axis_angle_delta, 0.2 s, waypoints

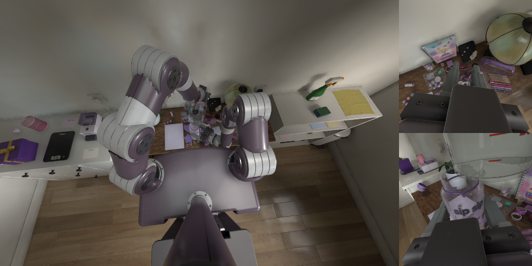R 356 -12 929, 61 77 -16, 79 -62 2, 65. L 492 -94 1099, 56 -36 -75, -55 -84 -1, 26. Camera 0 -7 1734, 37 -4 -93, -11 -99 0

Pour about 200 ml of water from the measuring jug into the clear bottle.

right position: 0.3 -0.1 0.6; rotation: 0.21 -0.96 -0.17 1.0; gripper: 5.6
left position: 0.0 0.2 -0.3; rotation: -0.55 -0.84 0.00 1.0; gripper: 0.0
